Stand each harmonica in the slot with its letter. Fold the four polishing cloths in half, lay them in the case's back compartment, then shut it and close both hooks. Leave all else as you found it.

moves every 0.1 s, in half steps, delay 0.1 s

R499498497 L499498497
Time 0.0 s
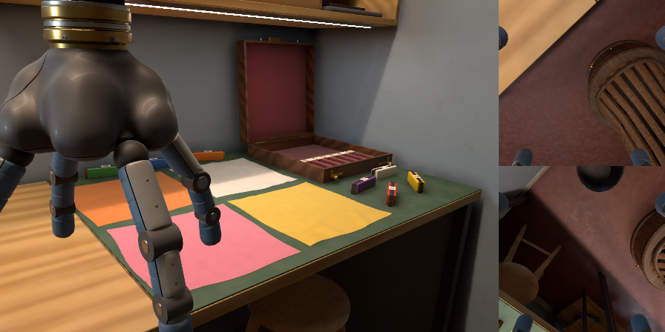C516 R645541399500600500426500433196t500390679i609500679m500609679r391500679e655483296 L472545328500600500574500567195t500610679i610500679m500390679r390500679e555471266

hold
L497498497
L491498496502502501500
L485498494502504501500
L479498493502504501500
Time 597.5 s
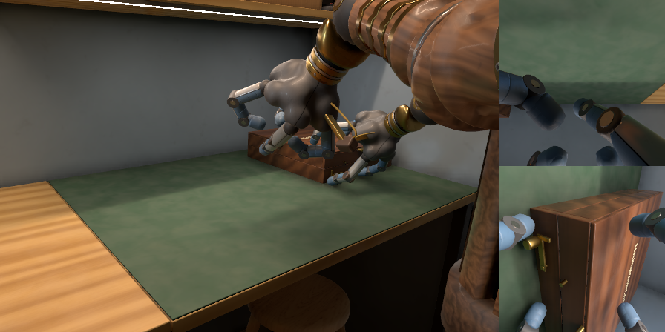C516 R562564504453557567529439573139t500421679i579500679m500579679r421500679e641508365 L510540425460576551477546414015t500500679i534500632m500466632r466500632e537496286

R504498503
R504498503
R506500503
R506498503
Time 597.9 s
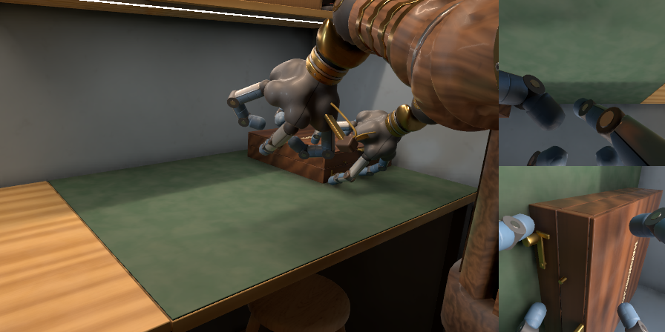C516 R563564505453557567529439573139t500420679i579500679m500579679r421500679e642508365 L510540425460576551477546414015t500500679i534500632m500466632r466500632e537496286

R504498503
R501498504
R503496505
Rt500503500
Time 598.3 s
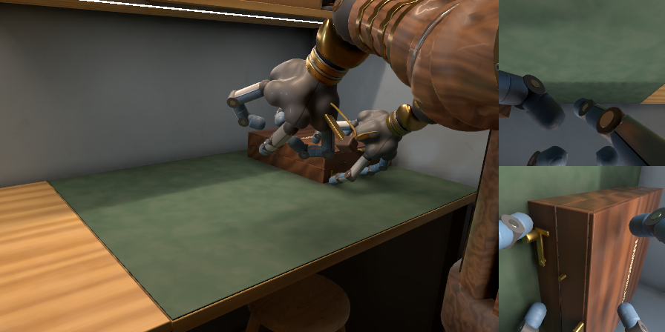C516 R563563505453557567529439573141t500418679i579500679m500579679r421500679e642508366 L510540425460576551477546414015t500500679i534500632m500466632r466500632e537496286

R503496505
R504494503t500506500
R504492503t500507500
R503490505t500508500
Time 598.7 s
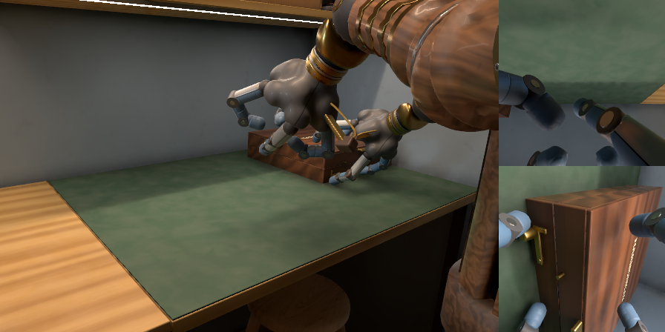C516 R563563506453557567530439573144t500416679i579500679m500579679r421500679e642508366 L510540425460576551477546414015t500500679i534500632m500466632r466500632e537496286

R503490505t500509500
R503490505t500510500
R505490505t500511500
R505488505t500512500
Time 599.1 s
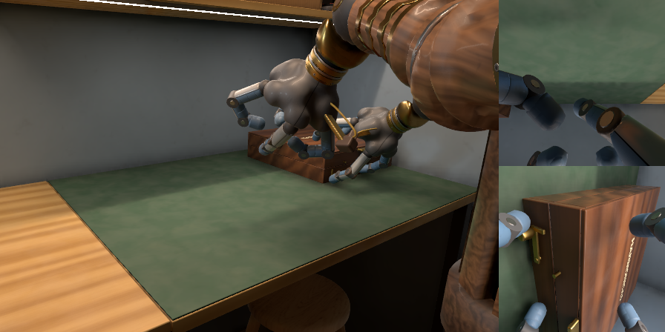C516 R563562506453557567530439574144t500416678i579500679m500579679r421500679e642508366 L510540425460576551477546414015t500500679i534500632m500466632r466500632e537496286

R505488505t500513500
R505490505t500514500
R507490507t500514500
R509490507t500515500
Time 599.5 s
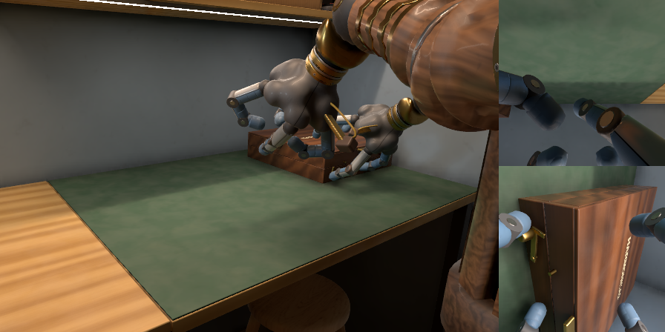C516 R563560506452557566530440574143t500417678i579500679m500579679r421500679e642508366 L510540425460576551477546414015t500500679i534500632m500466632r466500632e537496286

R509490507
R511490510t500515500
R511492510
R511492510t500513500
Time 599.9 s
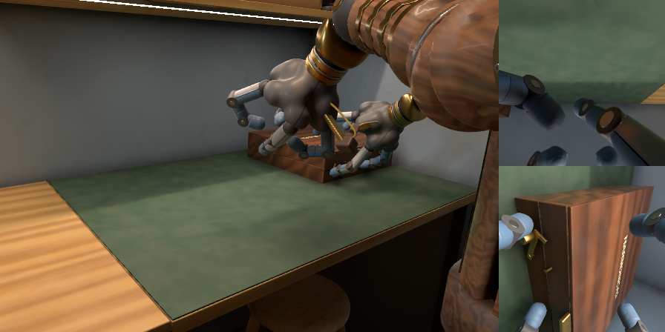C516 R564558506452558566530440574140t500420679i579500679m500579679r421500679e642508366 L510540425460576551477546414015t500500679i534500632m500466632r466500632e537496286

hold
R509498509
Rt500509500
R507500509t500508500
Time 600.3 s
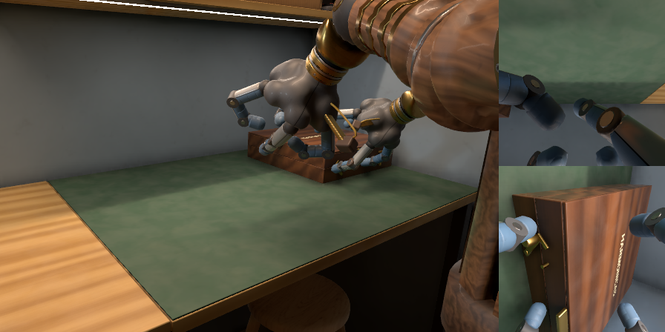C516 R564557506452558566530441575136t500424679i579500679m500579679r421500679e642508366 L510540425460576551477546414015t500500679i534500632m500466632r466500632e537496286

Rt500507500
R507502509
Rt500506500
Rt500505501
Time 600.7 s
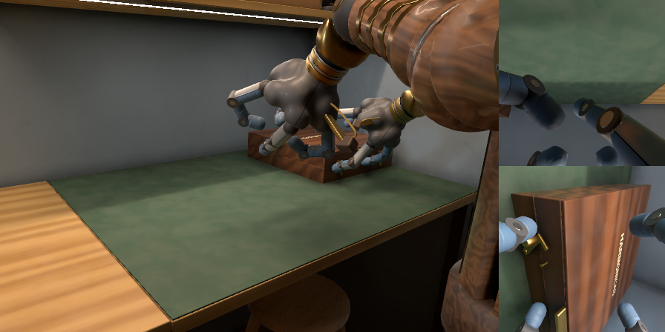C516 R564557506452558566530441575136t500424679i579500679m500579679r421500679e642508366 L510540425460576551477546414015t500500679i534500632m500466632r466500632e537496286

hold
R507502509t500504501
R507500509
R507498509
R507498507t500505500
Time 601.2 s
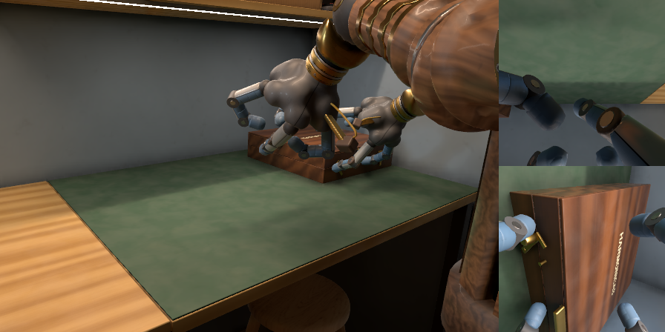C516 R565556506452558566530441575139t500421680i579500679m500579679r421500679e642508366 L510540425460576551477546414015t500500679i534500632m500466632r466500632e537496286

R507496507
R507496507
R509496507
R509496507t500505499
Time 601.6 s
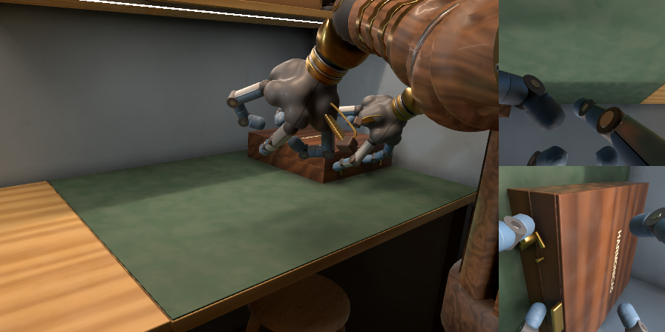C516 R565555507452558566530440574139t500421679i579500679m500579679r421500679e642508366 L510540425460576551477546414015t500500679i534500632m500466632r466500632e537496286

R509496507
R507498507
R507498507
R509498507t500503500
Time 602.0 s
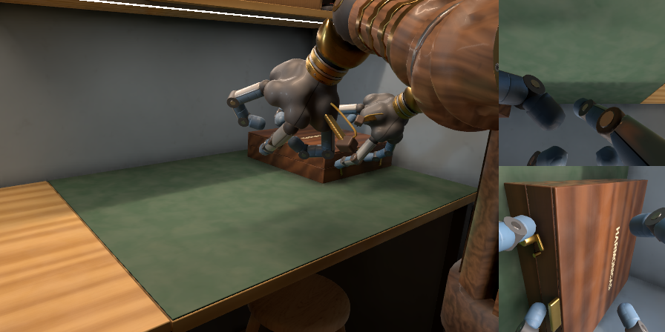C516 R566554508452558566530440574137t500422678i579500679m500579679r421500679e642508366 L510540425460576551477546414015t500500679i534500632m500466632r466500632e537496286

R509498507
R509500507t500502500
R509500507
R509500507t500501501
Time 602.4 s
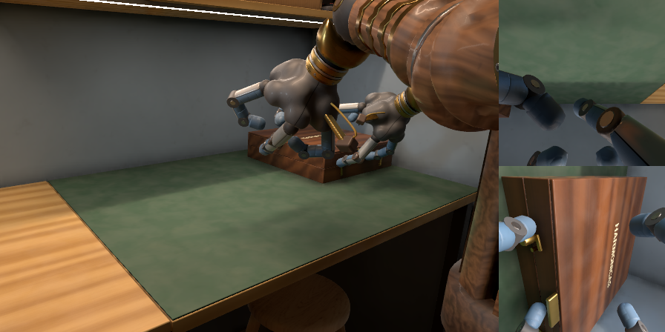C516 R568553509452558566530440574137t500423678i579500679m500579679r421500679e643508367 L510540425460576551477546414015t500500679i534500632m500466632r466500632e537496286

R507502507t500500501
R507502507
Rt500500501 L500500500
R505504505
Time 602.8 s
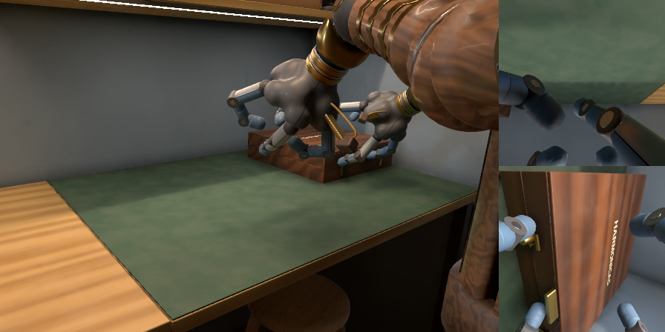C516 R569553509452558566530440574138t500422679i579500679m500579679r421500679e643508367 L510540425460576551477546414015t500500679i534500632m500466632r466500632e537496286

Rt500499500
hold
hold
hold
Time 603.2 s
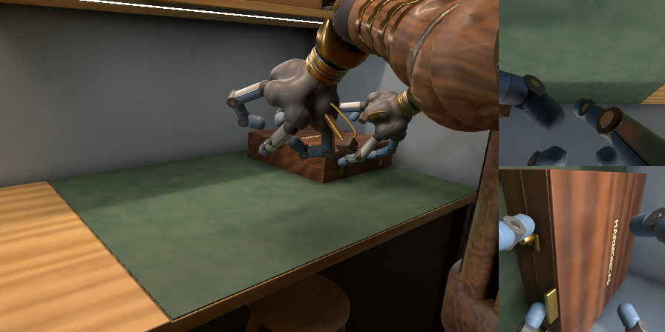C516 R569553510452558566530440574139t500421679i579500679m500579679r421500679e643509367 L510540425460576551477546414015t500500679i534500632m500466632r466500632e537496286

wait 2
R502504498
R501502496
R499502492
R502500486
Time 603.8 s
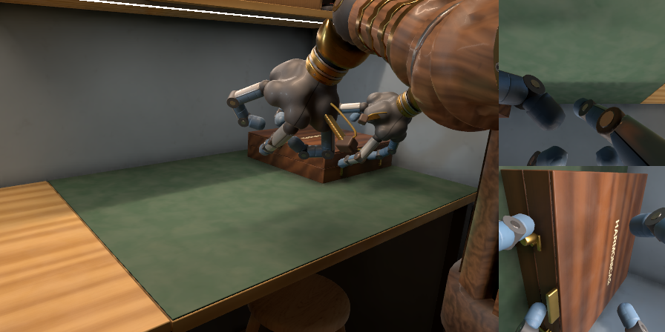C516 R569553509453557567530439574139t500421679i579500679m500579679r421500679e643508367 L510540425460576551477546414015t500500679i534500632m500466632r466500632e537496286

R507498481
R512496477
R514496476
R516494476t500497500i503500500m500503500r497500500
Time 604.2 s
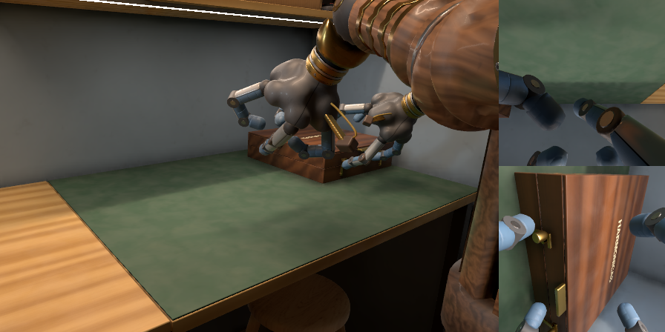C516 R571553505453557567529439573139t500421679i579500679m500579679r421500679e645507363 L510540425460576551477546414015t500500679i534500632m500466632r466500632e537496286

R517492478
R515490482
R512488486t500497500i504500500m500504500r496500500
R510486489t500498500i502500500m500502500r498500500
